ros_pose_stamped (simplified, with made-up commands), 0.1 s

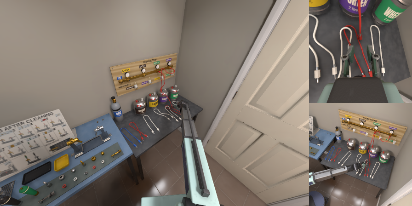R 943 -131 106, 74 12 -66, 42 -84 33, 36. Head -4 38. Camera 41 164 865, 78 -5 -62, -6 -100 0
pose: {position: {x: 0.9426, y: -0.1310, z: 0.1062}, orientation: {x: 0.869, y: 0.273, z: 0.407, w: 0.061}}
gripper: {position: 0.0356}
head: {pan: -0.063, tilt: 0.667}

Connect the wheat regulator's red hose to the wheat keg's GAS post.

pose: {position: {x: 0.9446, y: -0.1307, z: 0.0999}, orientation: {x: 0.871, y: 0.272, z: 0.406, w: 0.060}}
head: {pan: -0.066, tilt: 0.668}
